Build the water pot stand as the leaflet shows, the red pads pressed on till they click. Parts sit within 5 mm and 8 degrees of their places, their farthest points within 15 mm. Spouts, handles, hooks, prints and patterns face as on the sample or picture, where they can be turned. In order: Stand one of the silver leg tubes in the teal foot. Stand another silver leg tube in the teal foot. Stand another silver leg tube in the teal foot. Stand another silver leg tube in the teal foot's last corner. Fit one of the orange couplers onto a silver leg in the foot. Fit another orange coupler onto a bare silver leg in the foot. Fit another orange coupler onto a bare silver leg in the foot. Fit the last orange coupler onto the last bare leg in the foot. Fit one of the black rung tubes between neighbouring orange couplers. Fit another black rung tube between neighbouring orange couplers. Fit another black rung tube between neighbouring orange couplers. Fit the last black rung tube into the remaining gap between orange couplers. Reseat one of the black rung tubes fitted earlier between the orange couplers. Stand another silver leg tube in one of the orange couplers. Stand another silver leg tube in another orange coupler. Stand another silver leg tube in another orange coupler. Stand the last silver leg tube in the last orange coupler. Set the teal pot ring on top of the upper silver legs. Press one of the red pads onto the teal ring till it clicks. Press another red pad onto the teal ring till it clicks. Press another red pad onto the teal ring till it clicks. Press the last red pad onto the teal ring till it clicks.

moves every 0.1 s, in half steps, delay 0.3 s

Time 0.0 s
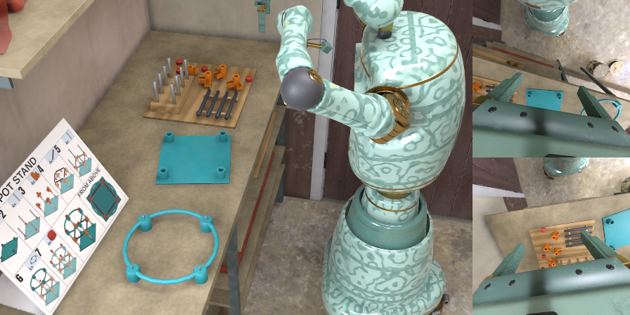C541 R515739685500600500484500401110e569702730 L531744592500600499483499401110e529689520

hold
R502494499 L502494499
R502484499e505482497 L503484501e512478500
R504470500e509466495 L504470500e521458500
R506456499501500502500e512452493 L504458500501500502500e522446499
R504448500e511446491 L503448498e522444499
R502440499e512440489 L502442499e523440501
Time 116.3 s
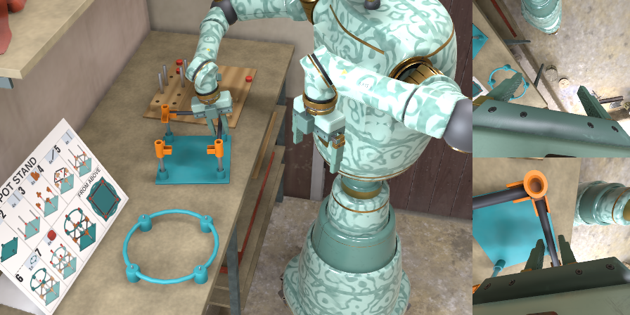C541 R480781598519598499598481500028e485717669 L536716496500600500557500418110e594662452

hold
hold
R500500500500500500472
hold
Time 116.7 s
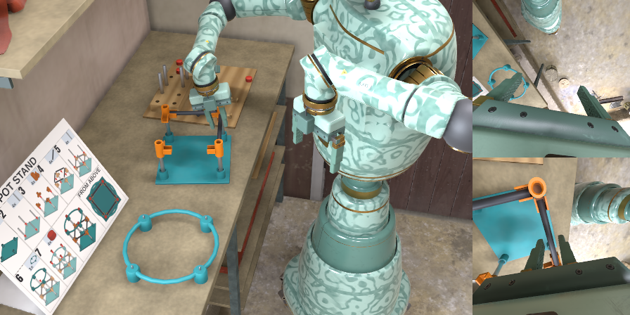C541 R479774597519598499598481500028e484714669 L536716496500600500557500418110e594662452

hold
hold
hold
R502506499
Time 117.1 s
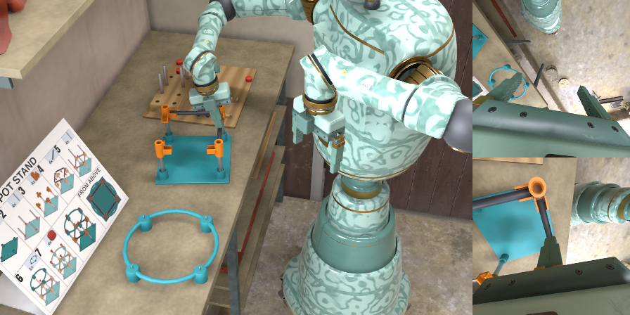C541 R479774597519598499598481500000e484714669 L536716496500600500557500418110e594662452

R502512499
R502516499
R502518499
R502522499
R502528499
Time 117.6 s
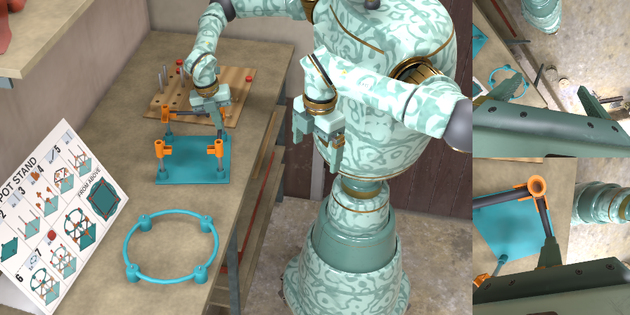C541 R479776597519598499598481500000e484715669 L536716496500600500557500418110e594662452

R502532499
R502536499
hold
hold
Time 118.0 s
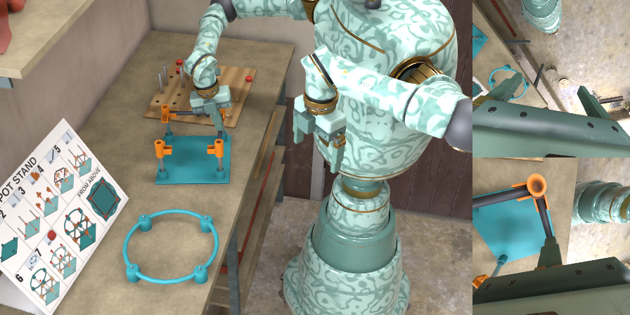C541 R479777597519598498598481500000e484715668 L537716496500600500557500418110e594662452

hold
R502516499
R503498501499498498500
R502480503497488499500
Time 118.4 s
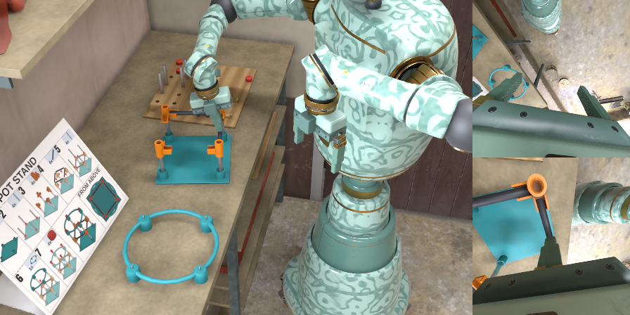C541 R479777597519598499598481500000e484716668 L537716496500600500557500418110e594663452

R501464506497476502521
R501460518498466504500
R498468529499462503500e501462518
R494480538498462501500
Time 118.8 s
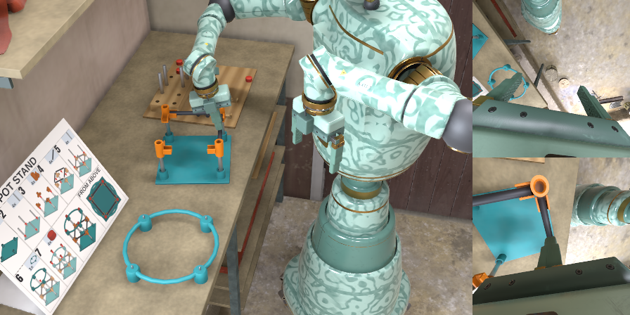C541 R479775597519598500598481505000e484715668 L536716496500600500557499418110e594663452

R494488542498462501500
R495494544499460503500
R495494544499460503500
R495494544499462503500
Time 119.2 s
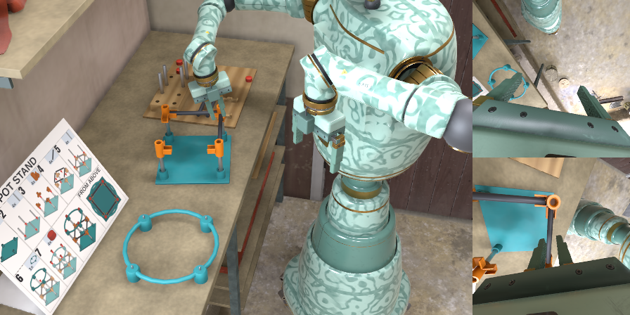C541 R478769603517598503593483531021e484708671 L536716496500600500557500418110e594662452

R495494544499462503500
R495496544498460501500
R495496544498460501500
R494496545499462503500
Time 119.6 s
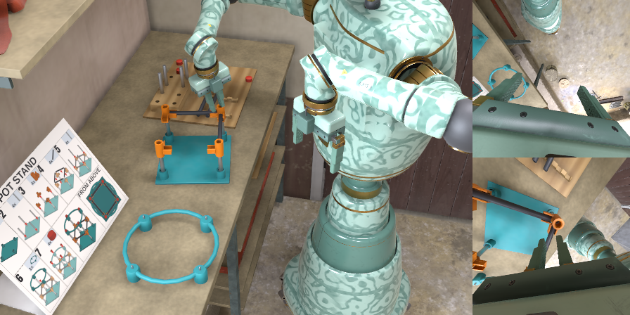C541 R477768612514599506581485556021e487704678 L536716496500600500557500418110e594662452

R494498542499462503500
R494498542499460503500
R495500544499462503500
R494502542498462504500
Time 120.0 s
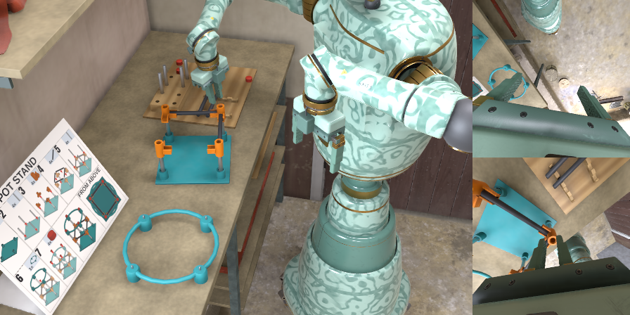C541 R476767622510599509562487577021e492702684 L536716496500600500557500418110e594662452

R494504542497462502500
R494506542498460501500
R494506542499460503500
R493508541499462503500
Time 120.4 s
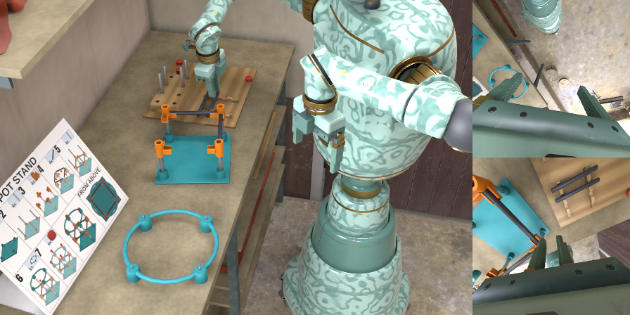C541 R475767631506599509538489592021e497700691 L536716496500600500557500418110e594662452

R495510540498462501500
R497512536497462499500
R497514534497462499500
R496516530497462499500
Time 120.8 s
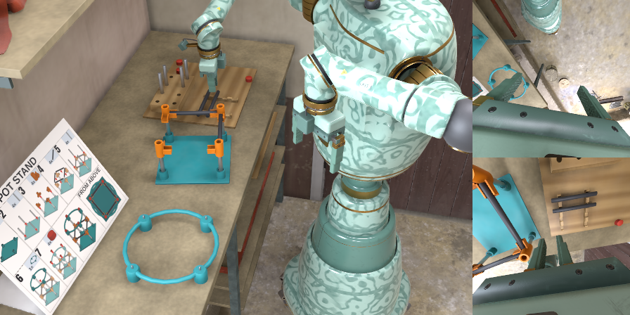C541 R473769639502600509511490599021e504699697 L536716496500600500557500418110e594662452

R496518530497460499500
R498520529499460498500
R497520527499462498500
R496522525497462499500
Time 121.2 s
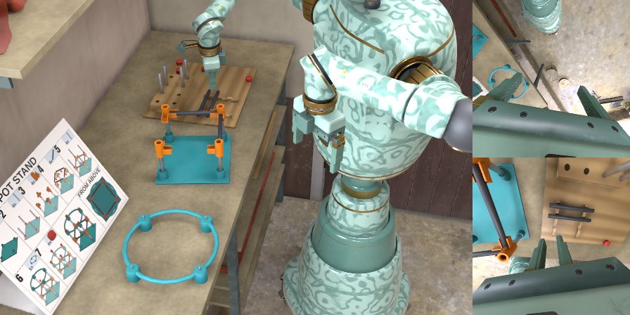C541 R472772646501600508483493598021e510699701 L536716496500600500557500418110e594662452

R498526524497462499500
R498528522497460499500
R498528520497460499500
R498530520497460499500
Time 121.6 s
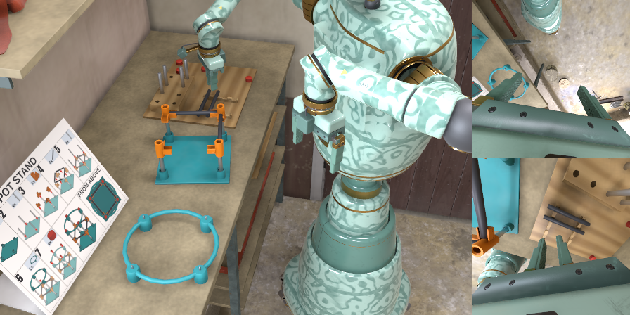C541 R472777652500600506456494590021e513699703 L536716496500600500557500418110e594662452

R498530520497462499500
R498528520497462499500
R498528517497462499500
R499530519497462499500
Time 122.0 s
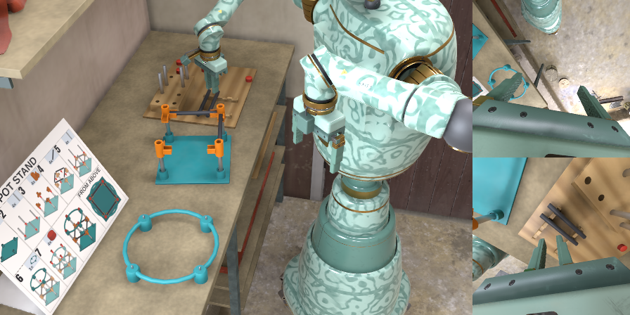C541 R471783656499600504432497573021e515699704 L536716496500600500557500418110e594662452

R499530519497462499500
R498530520497462499500
R498528517497462499500
R498526513498466501500
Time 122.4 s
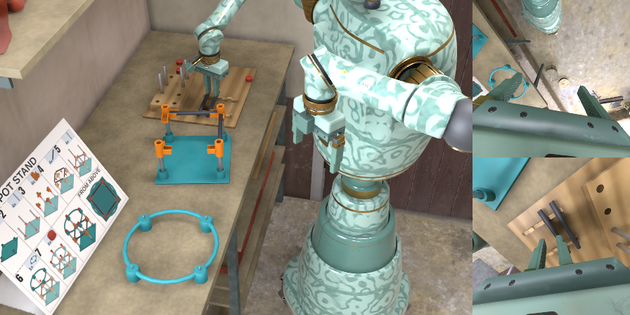C541 R471789660499600502415499552021e516700705 L536716496500600500557500418110e594662452

R500522509500472500500
R500514504500482500500
R499508503500490500500
R501502502
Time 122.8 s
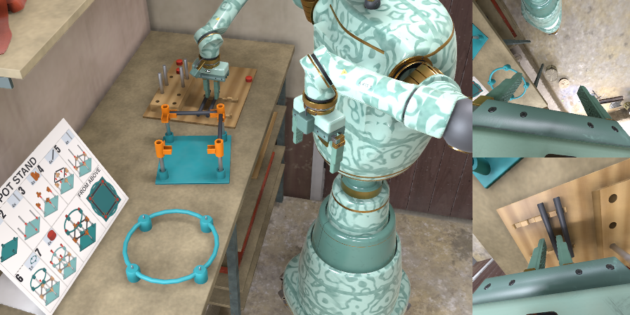C541 R471795663500600500404500529021e516701704 L536716496500600500557500418110e594662452

hold
hold
hold
R501508502
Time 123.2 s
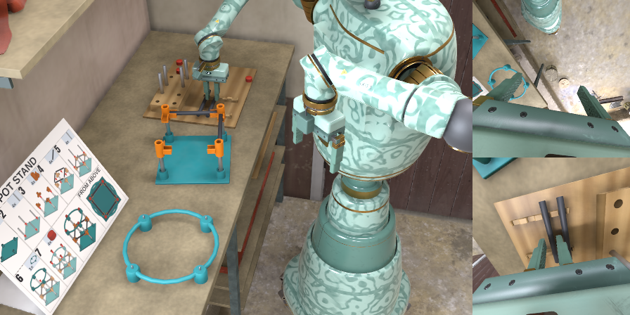C541 R471797664500600500402500522021e515701704 L536716496500600500557500418110e594662452

R501518502499500498500
R503528501
R501530502
R500526500
R500518500
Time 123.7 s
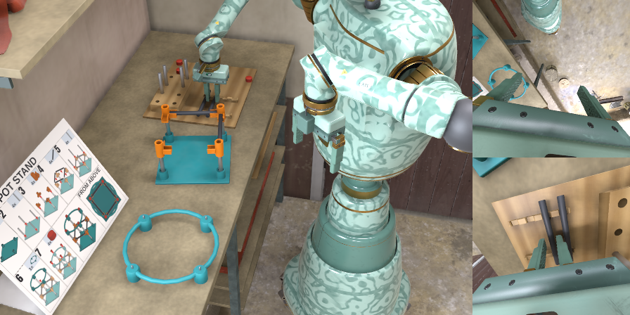C541 R471799664501600500402501522021e515702704 L536716496500600500557500418110e594662452

R502510499
hold
hold
R500500500498500501479
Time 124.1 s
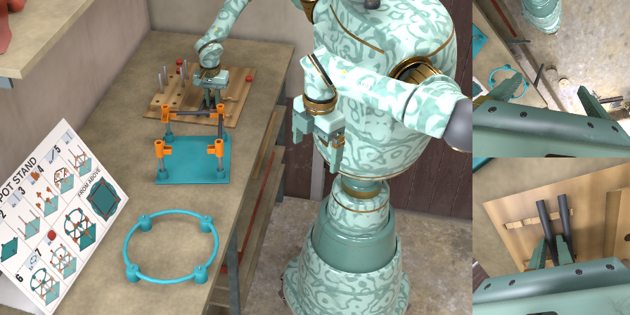C541 R471804664501600500402501522021e513703702 L536716496500600500557500418110e594662452

hold
R501500502500500500500
hold
R500496500
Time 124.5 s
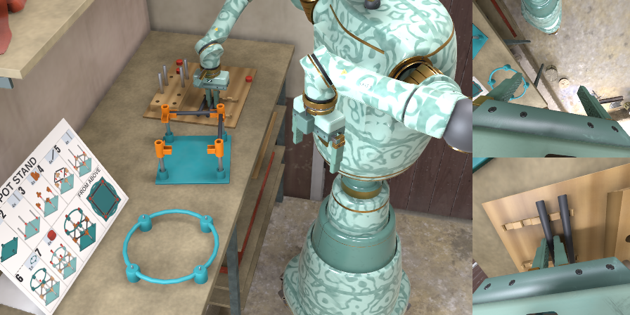C541 R471805664500600499402500522011e512704702 L536716496500600500557500418110e594662452

R502482499
R501462497500498500500
R493440483498496501500
R485424465496494500500
R475418445496494500500
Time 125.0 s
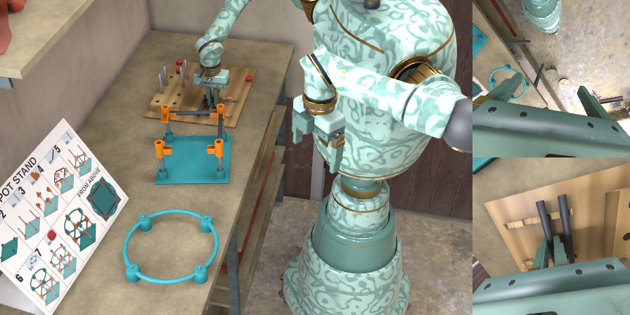C541 R471802664500600500402500522011e513703703 L536716496500600500557500418110e594662452

R468420431496492500500
R463426420496492500500e456494475
R463430415495492499500e449492467
R458436411494492501500e441490458
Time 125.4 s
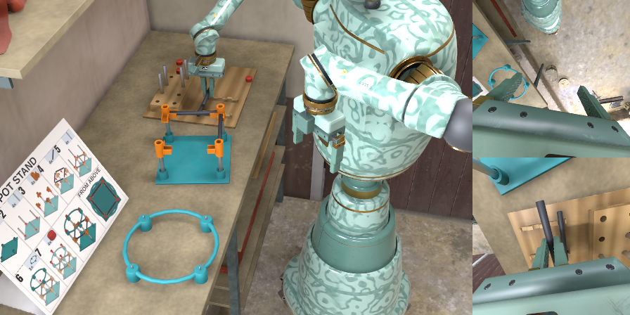C541 R467787656500600497402500518011e515701704 L536716496500600500557500418110e594662452

R458446406494492501500
R454456404494492501500
R454466400494492501500
R452478396494492501500
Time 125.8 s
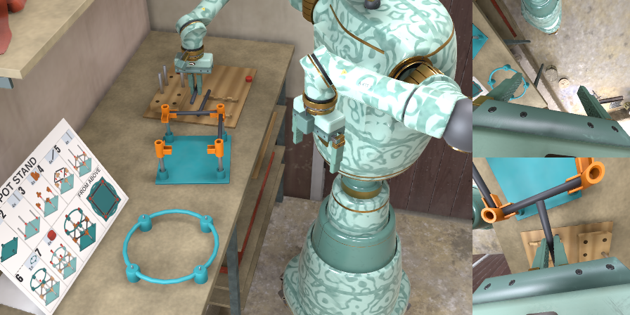C541 R458773638500600493401501512011e505699697 L536716496500600500557499418110e594662452

R454488395494492501500
R456498399494492501500
R460506410494492501500
R470508434
